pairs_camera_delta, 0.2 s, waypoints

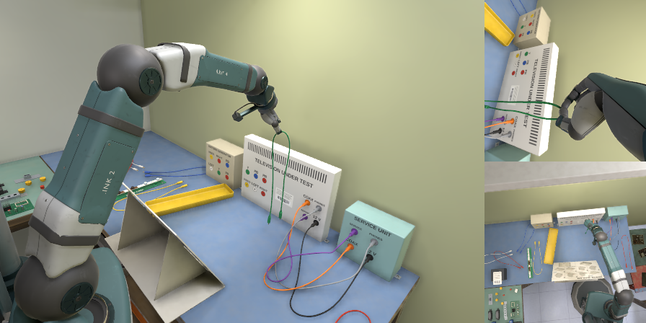R 118 -89 961, 53 76 38, -4 -43 90, 0, tips 18 38 107, 19 51 108, 7 45 62. Base. Camera 720, 5 -90 -43

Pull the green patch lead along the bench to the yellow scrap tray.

position x=-11 y=+9 z=+3 rotation rx=+0.0 ry=-0.4 rz=-0.2 thumb thumb_x=+1 thumb_y=+9 thumb_z=-5 index index_x=+2 index_y=-9 index_z=-5 middle middle_x=+0 middle_y=-1 middle_z=+1 | base forward=+0 left=+0 turn_left=+0.0
